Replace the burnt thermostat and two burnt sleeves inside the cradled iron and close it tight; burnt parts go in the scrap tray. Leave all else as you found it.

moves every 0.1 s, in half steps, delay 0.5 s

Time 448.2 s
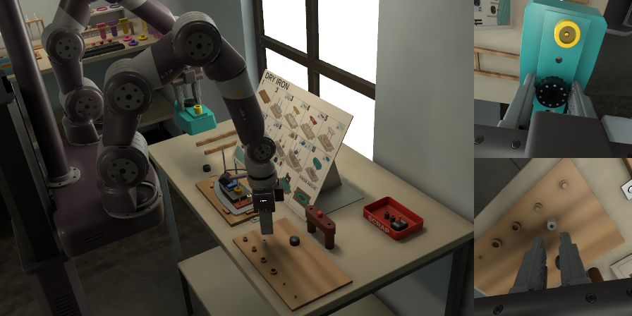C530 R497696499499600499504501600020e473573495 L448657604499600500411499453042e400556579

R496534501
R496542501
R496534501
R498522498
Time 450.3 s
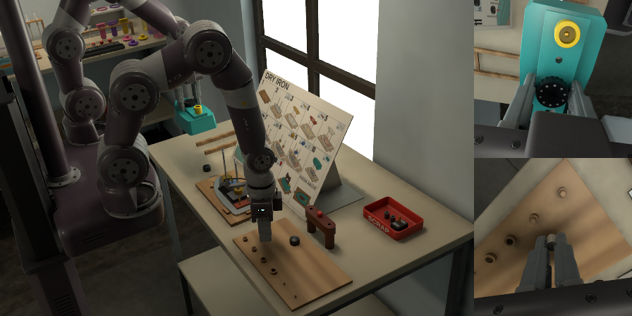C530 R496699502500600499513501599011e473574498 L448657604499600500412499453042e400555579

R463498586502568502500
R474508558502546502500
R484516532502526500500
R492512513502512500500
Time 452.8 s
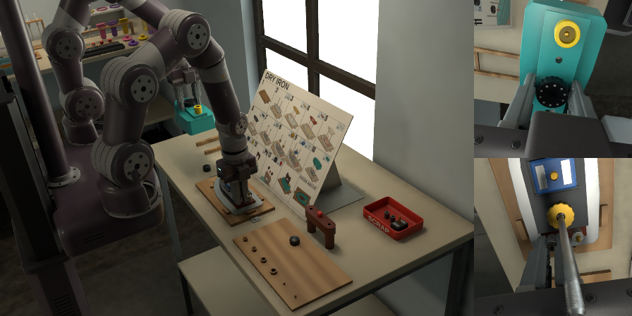C530 R482700537499600499588501547011e464577521 L448657604500600500411499453042e400555579

hold
hold
hold
R500498498500500500510
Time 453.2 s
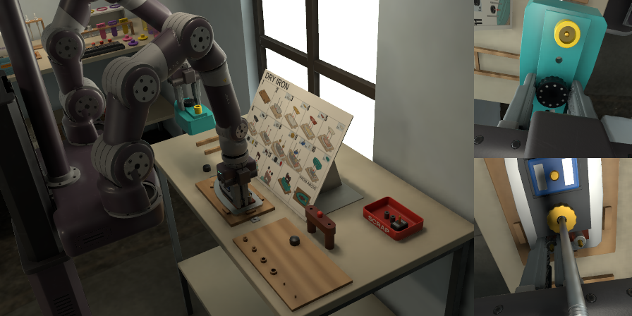C530 R482702537500600499588501547011e465578522 L448657604500600500411499453042e400555579

R500498500500500500509
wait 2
R498494498 L499496496
R498480498 L504492487
R501462496500496500500 L511486474
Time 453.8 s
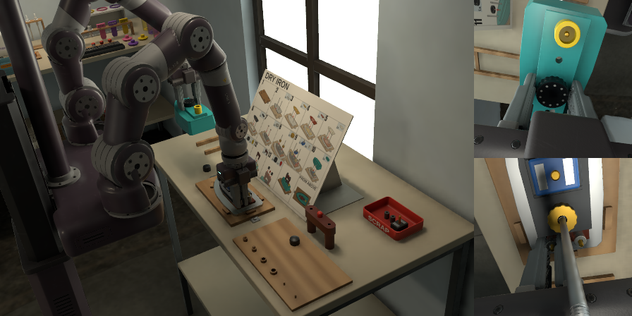C530 R482702537499600499588501547021e465578522 L448657604500600500411499453042e400555579

R507440491500484500500 L520478457
R518430485500464500500 L530470443
R533438475500434500500 L537468434
R548454467500410500500 L541468430
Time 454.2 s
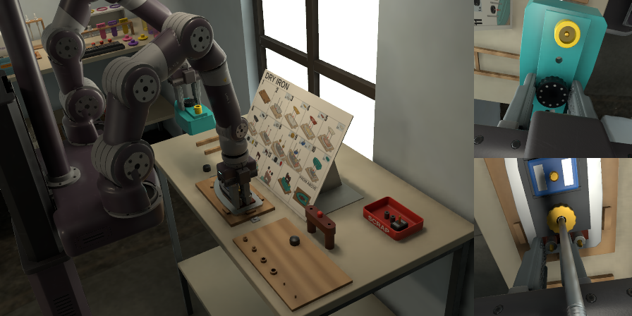C530 R482701537499600499588501547020e464577521 L448657604499600500412499453042e400555579

R554468464500400500500 L540470428
R556476464498398500500 L542474425
R553484462498398500500 L542478424
R553488462498398500500 L542486424
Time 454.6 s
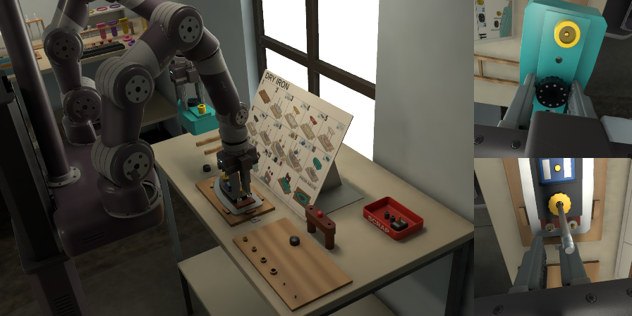C530 R485688535500600499577501563020e460568513 L453652594499600501412500453042e400555575

R553492462500398498500 L542500425498500498500
R553494462500398498500 L538510428
R551496463498398498500 L535514435
R554496464498398498500 L529520446
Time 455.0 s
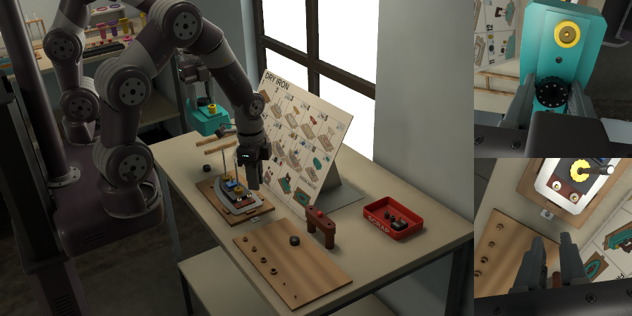C530 R496682527499600500515500599020e463567507 L463646579499600501411500453042e404555571

R552498465498398500500 L521534461
R552500465500398500500 L513548474
R554502466500398498500 L506552487
R552506467500402498500 L499552494
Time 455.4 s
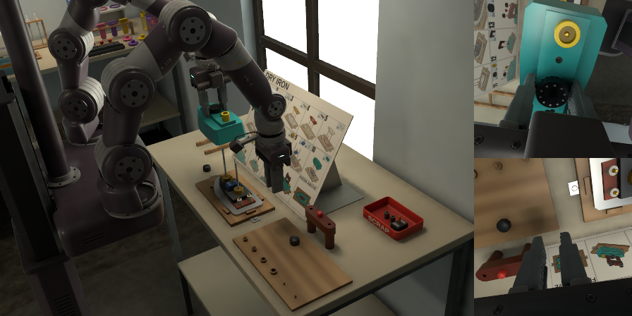C530 R508681519499600500443500582020e469568503 L472647563499600501411500453042e412557567

R546512467498408498500 L496550499
R537518473498422498500e517516494 L498542500e526510496
R524520483500450498500e522524495 L496532503
R511518492500476498500e516518498 L496518501
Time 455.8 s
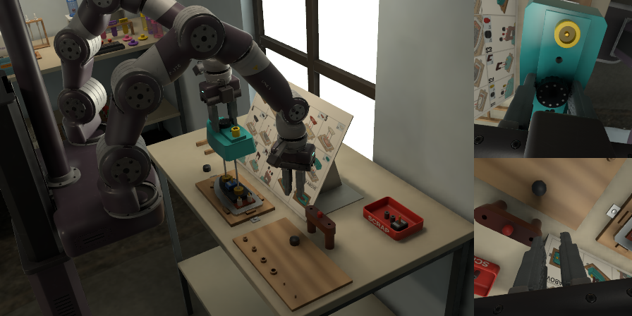C530 R520681512499600500402499520020e475572499 L476656556499600500411500453042e419561564

R504508497500492498500e508508501 L496506501
R498500500e502502502
Re500502502
hold
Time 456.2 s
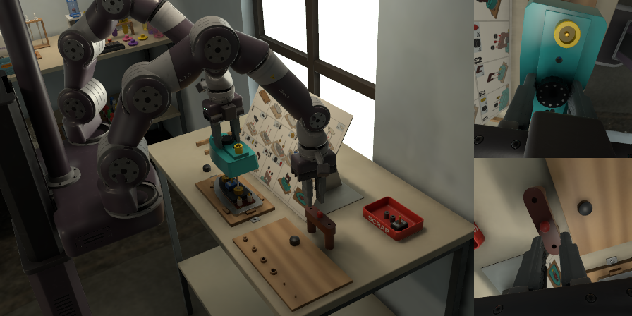C530 R529684505499600499409499459020e482577496 L476666555499600500412499453042e424564563

hold
hold
R496496503 L498496502
hold
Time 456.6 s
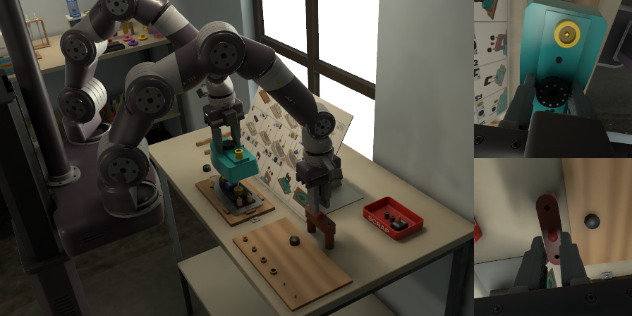C530 R530686505499600499412499453020e482578496 L476668555499600500412500453042e425565563

L496496503
hold
hold
R498498500500500500524
hold
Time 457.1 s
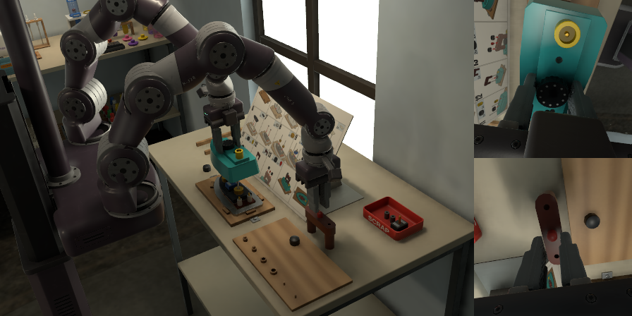C530 R530686505500600499412499453020e482578496 L476668555499600500412500453042e425565563

hold
hold
hold
R498506500 L498502500
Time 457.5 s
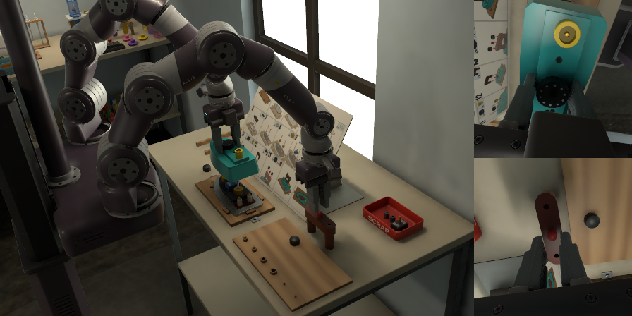C530 R530686505500600499412499453032e482578496 L476668556499600500412500453042e424565563

R500518500 L498508500
R502532498 L498512500
R500540498 L498512500
R498538500 L496506501
R498526500 L496500501
R496512501
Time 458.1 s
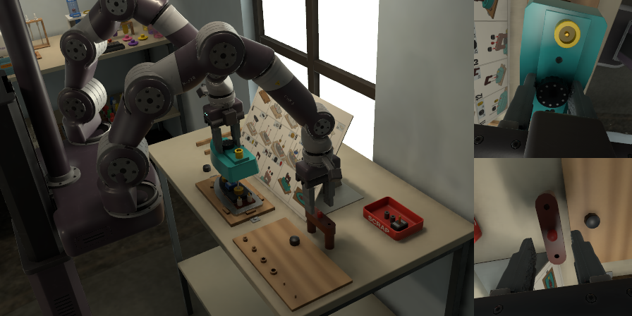C530 R530687505499600499412499453044e483579497 L476669555499600500412500453042e425565563

R496502501
hold
hold
L498512500
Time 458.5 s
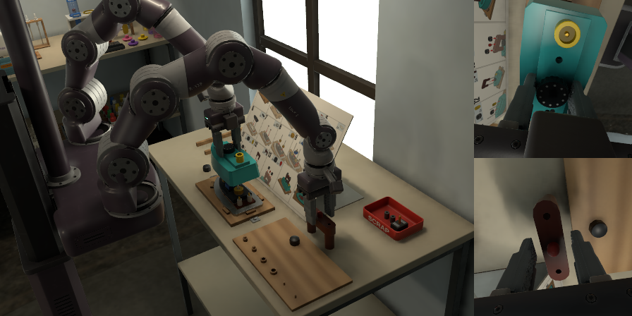C530 R531695504499600499412499453044e487584497 L476671555499600500412500453042e426566563

L498528500
L498542500
L498552502
L496558503
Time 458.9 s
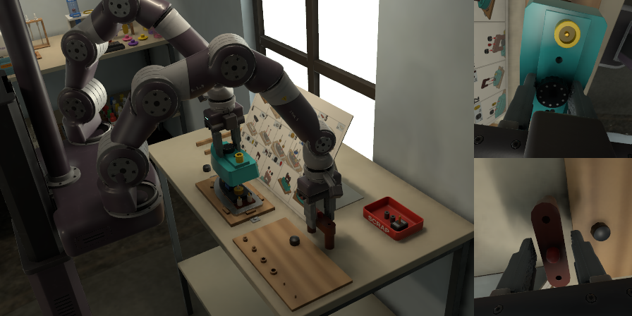C530 R531696504499600499412499453044e487585497 L476671555499600500412500453042e426566563

L496556501
L496548501
L498538500
L498524500
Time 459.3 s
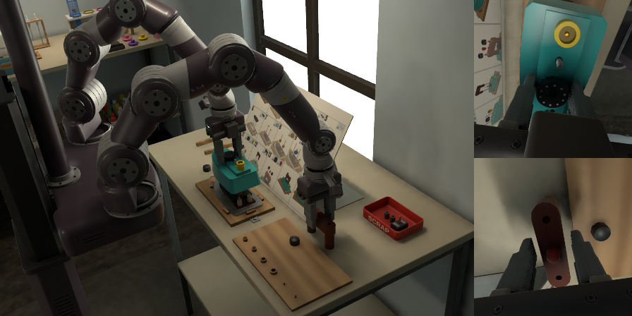C530 R531696504500600499412499453044e487585497 L476680555499600500412499453042e431571562

L498510500
L496502501
hold
hold
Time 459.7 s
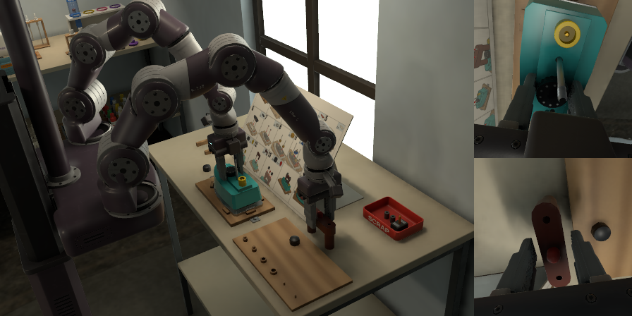C530 R531696504500600499412499453044e487585497 L476692556499600500412499453042e437577561

L498498500
hold
hold
hold
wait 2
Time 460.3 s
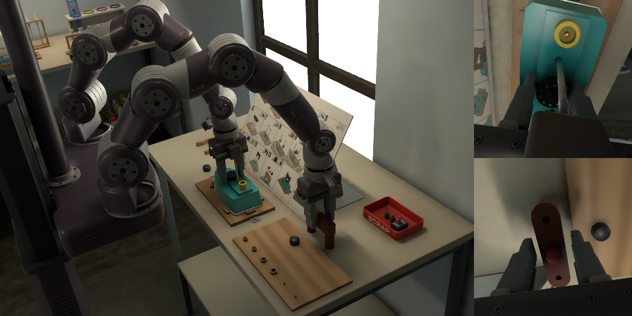C530 R531696504499600499412499453044e487585497 L476693555499600500412499453042e437578561

hold
hold
R498498500500500500460 L498498500500500500516
R498498500500500500460
R498498500500500500460
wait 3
R496498501500500500471
hold
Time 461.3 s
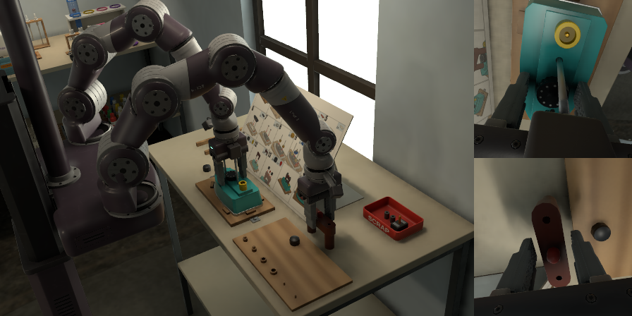C530 R531697504499600499412499453044e487585497 L476693555499600500412499453058e437578561

R496494501 L496496501
R498482502 L496484501
R497466505 L496464503
R488448512 L497434505500498500500
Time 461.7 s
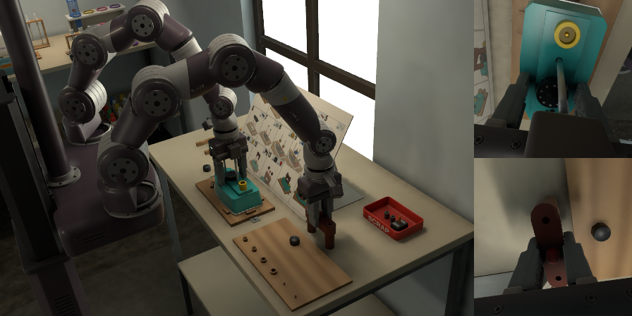C530 R531697504499600499412499453028e487585497 L476693555499600500412499453058e437578561

R477436521 L495410507500494500500
R464434533 L490400514500484500500
R457438542500500500500 L485404524500470500500
R451442551 L479432535500456500500
R447446556 L474466546500440502500
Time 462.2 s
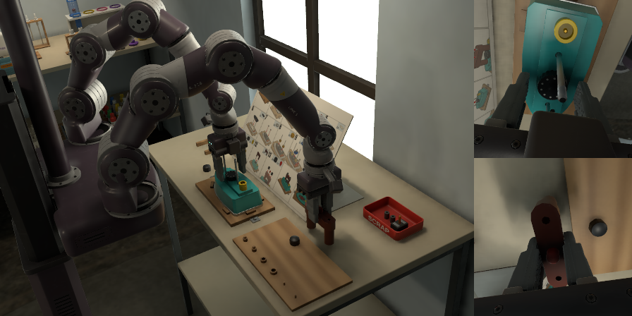C530 R530690505499600499412499453028e484581497 L476685556499600500412499453058e433573562

R443448558 L468502559500422502500
R440450561 L463528570500410500500
R436452563 L460546572500404500500
R434452566 L459554570500400500500
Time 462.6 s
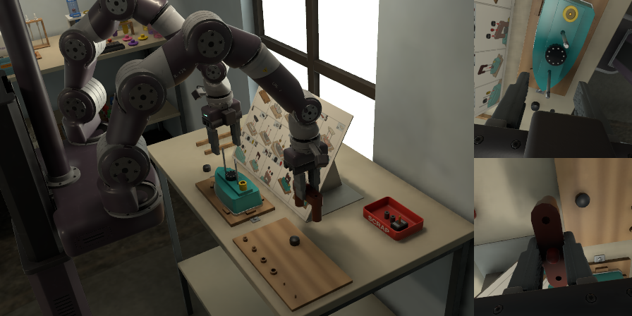C530 R522677514500600499412500453028e474571500 L474667560500600500423500436058e422563566

R435452568 L461560566500398500500
R433454568 L462564564502398500500
R431458568502498502500 L466570563502398500500
R433464568 L468572561502402500500
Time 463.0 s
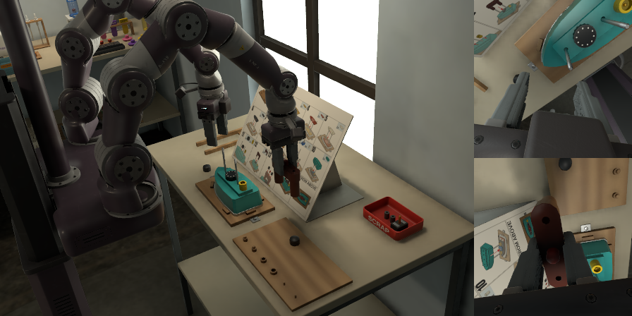C530 R509667527500600499412500453028e462563504 L467671574500600499477499403058e420562572

R440476561 L471570551502418500500
R451488551 L477564538500436500500
R468502533 L487550522500460500500
R484512514 L493532509502482500500
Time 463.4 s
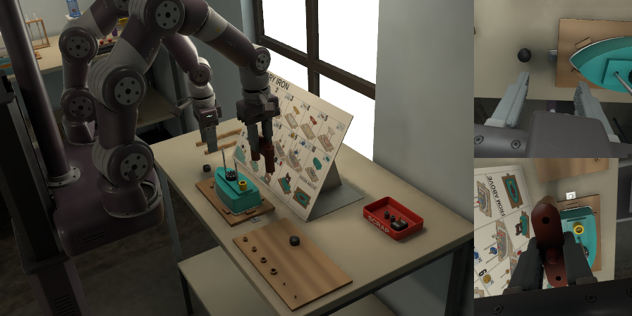C530 R495657541501600499412500453028e451559506 L459685588500600499551500414058e424568580

L496516501
hold
R498498498
hold
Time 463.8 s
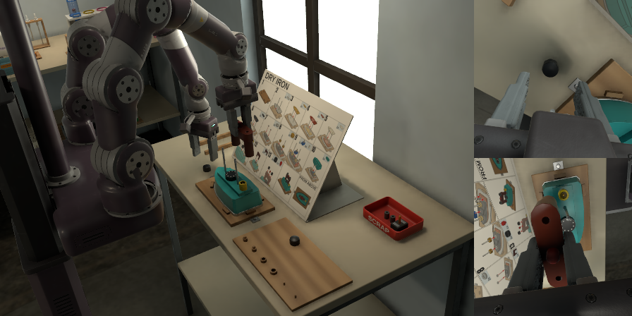C530 R485655552500600499412500453028e447558509 L454699597499600499585500448058e430577588

hold
hold
hold
L500498498
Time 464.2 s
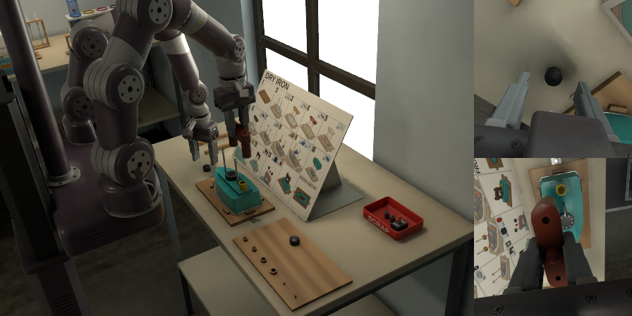C530 R485656552500600500412500453028e447558510 L454701597499600500586501450058e431578588

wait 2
R496500499 L498502498500500500475
R484500502 L498514498
R471500506 L500528498
R463502509 L500532500
R461504509 L498528498
R475506506 L498516498
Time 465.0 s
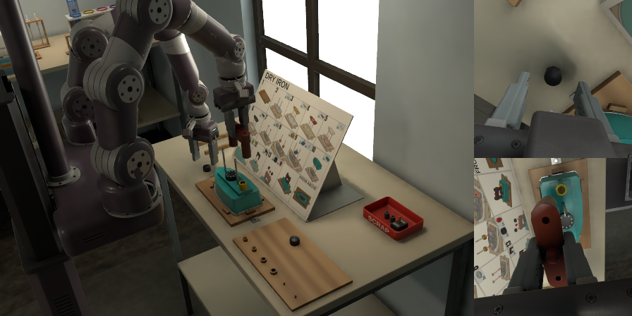C530 R485656552500600500412500453028e447559510 L454701597499600500586501449058e432578588

R490506499
R498504498
R500504498
R500506498
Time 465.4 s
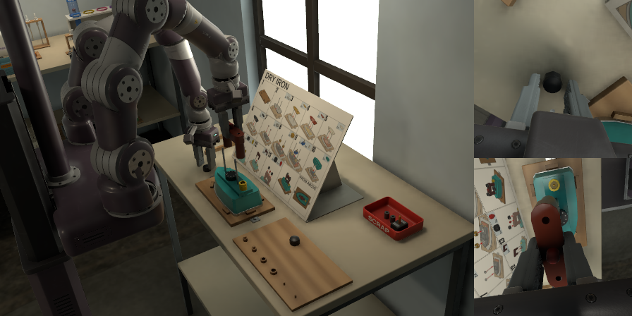C530 R479657554500600499412500453028e444558510 L454707597499600500586501449033e435583589

R498508498
R498508498
hold
hold
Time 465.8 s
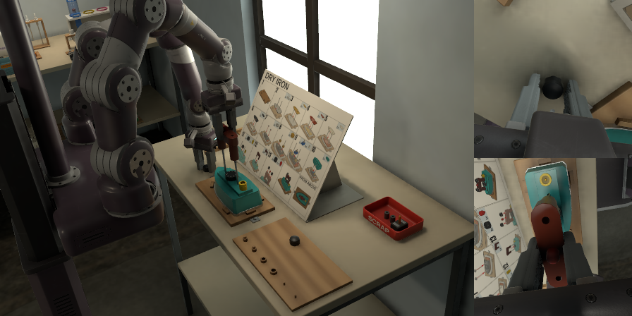C530 R477659555500600499412500453028e444558511 L454708597499600500586501449033e435584590

hold
R498514498
R500534498
R500552498
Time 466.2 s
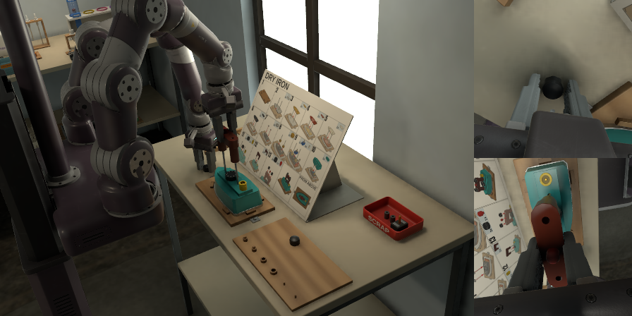C530 R477660555500600500412500453028e445559511 L454708597499600500586501449033e435584590

R500560498
R497560496
R497550496
R500532498
